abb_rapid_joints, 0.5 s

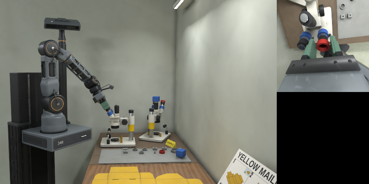R joints -76 -10 142 -40 28 68, 195 311 1064, 39 33 -86, 65 -76 0, 42. Torso joints 546. Base. Camera 1295 -915 1306, -56 82 -9, 82 57 1
MoveAbsJ [-76.2,-10.1,142.2,-40.3,27.8,68.4], vmax, fine, tool0;
g_MoveTo 42.3;
Set_torso [546.2];
Set_base [0.0,0.0,0.0];

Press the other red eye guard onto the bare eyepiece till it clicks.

MoveAbsJ [-77.9,-14.9,142.1,-35.7,32.6,64.3], vmax, fine, tool0;
Set_base [-0.2,0.0,0.0];
